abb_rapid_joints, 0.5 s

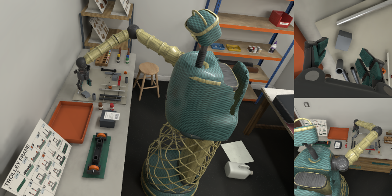R joints 101 43 56 84 102 66 73, 845 -323 111, 0 0 -100, -59 -80 0, 82. Torso joints 707. Base. Camera 399 1040 1223, -5 -75 -65, -99 -2 10
MoveAbsJ [101.5,42.7,56.3,83.9,102.1,65.6,72.6], vmax, fine, tool0;
g_MoveTo 82.0;
Set_torso [707.0];
Set_base [0.0,0.0,0.0];

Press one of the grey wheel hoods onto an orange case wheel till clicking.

MoveAbsJ [101.2,42.6,56.0,83.8,101.6,65.0,72.6], vmax, fine, tool0;
